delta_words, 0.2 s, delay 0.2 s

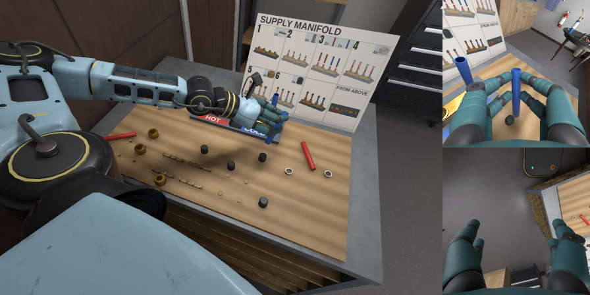R 504 201 -11, 0 100 0, -72 0 69, 112, tips 19 -66 131, 19 66 131, -19 66 131, -19 -66 131. L 148 407 394, 89 45 8, 22 -26 -94, 10, tips 19 13 130, 19 -13 130, -19 -13 131, -19 13 131. Base. Head 44 53. Camera 561, 0 80 60, 100 0 0

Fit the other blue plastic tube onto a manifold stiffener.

R right 0t500500500i500500500m500500500r500500500 L left 21 up 18 away 36 tipaway 6 ccw 5 tipright 10 close 10t500490496i500517492m500519491r500483492 B500500500
